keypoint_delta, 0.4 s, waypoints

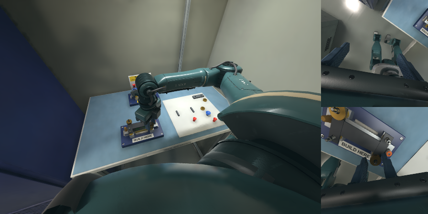R -45 401 286, 0 100 0, 51 0 86, 33. L -332 141 20, 0 100 0, 82 0 57, 110. Base. Head -34 46. Camera 478, 0 71 70, 100 0 0

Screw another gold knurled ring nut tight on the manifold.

R500500500510500537492500464 L500500500 E501500
